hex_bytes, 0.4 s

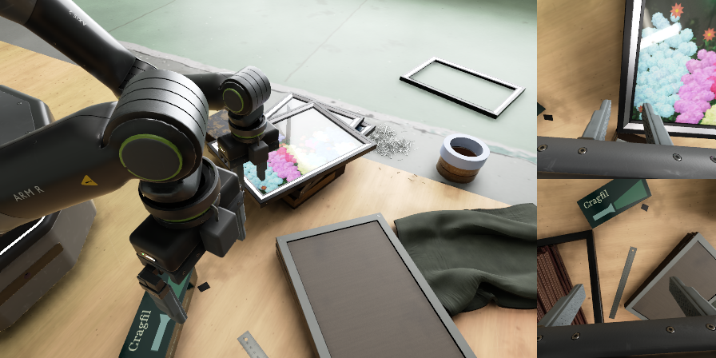R -72 367 221, 5 100 2, 49 -5 87, 110. L -39 521 526, 0 100 0, 83 0 56, 40. Camera 647, 0 70 71, 100 0 0

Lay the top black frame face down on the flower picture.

68D96B9F654B68096A8E06157FA7898057FCAF692D
